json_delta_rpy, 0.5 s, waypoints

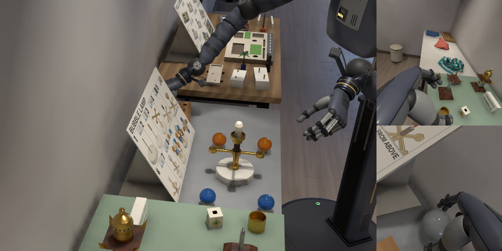R 659 -353 845, 37 4 -93, 92 9 37, 79, tips 15 0 125, 23 94 125, 6 94 125, -10 40 66, -21 39 59. L 476 342 1150, 75 -21 -63, -30 -95 -4, 64, tips 15 -7 125, 24 -86 125, 6 -86 125, -10 -40 66, -21 -39 60. Camera 1175 1264 1864, -31 -78 -54, -93 36 2

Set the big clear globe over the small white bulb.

{"right": {"position": {"x": 0.1, "y": -0.1, "z": -0.2}, "rotation": {"roll": 0.0, "pitch": -0.1, "yaw": 0.0}, "grip": 0.75, "thumb": {"thumb_x": 0.0, "thumb_y": 2.3, "thumb_z": 0.0}, "index": {"index_x": 0.0, "index_y": -5.6, "index_z": 0.0}, "middle": {"middle_x": 0.0, "middle_y": -4.6, "middle_z": 0.0}, "ring": {"ring_x": 0.5, "ring_y": 0.1, "ring_z": 0.6}, "little": {"little_x": 0.2, "little_y": 0.5, "little_z": -0.3}}, "left": {"position": {"x": -0.1, "y": 0.2, "z": 0.2}, "thumb": {"thumb_x": 0.1, "thumb_y": 0.2, "thumb_z": 0.0}, "index": {"index_x": 0.0, "index_y": 0.1, "index_z": 0.0}, "middle": {"middle_x": 0.2, "middle_y": 0.3, "middle_z": 0.0}, "ring": {"ring_x": -0.1, "ring_y": -0.1, "ring_z": -0.1}, "little": {"little_x": -0.1, "little_y": -0.2, "little_z": 0.1}}}
